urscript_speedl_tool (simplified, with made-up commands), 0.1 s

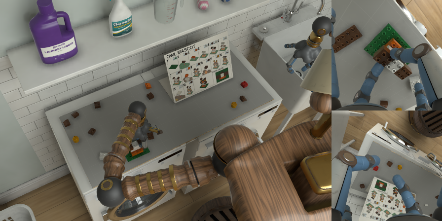R 720 1290 1131, 0 100 0, -97 0 -25, 44, tips 0 -32 179, 146 0 158, 0 32 179, -146 0 158. L -55 1591 872, 2 100 -2, 48 -2 -88, 25, tips 0 22 178, 122 0 175, 0 -22 177, -115 0 177. Base. Camera 1674, 4 83 56, 100 -5 0

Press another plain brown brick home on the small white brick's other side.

right: speedl(in_tool([0.000, 0.000, 0.000, 0.00, 0.00, 0.00]), a=5)
right: rq_move(198)
right: set_thumb([0.000, 0.000, 0.000])
right: set_index([0.000, 0.000, 0.000])
right: set_middle([0.000, 0.000, 0.000])
right: set_ring([0.000, 0.000, 0.000])
left: speedl(in_tool([-0.003, -0.002, 0.016, 0.00, 0.00, 0.00]), a=5)
left: rq_move(242)
left: set_thumb([0.000, 0.000, 0.000])
left: set_index([0.000, 0.000, 0.000])
left: set_middle([0.000, 0.000, 0.000])
left: set_ring([0.000, 0.000, 0.000])
set_base([0.000, 0.000, 0.00])
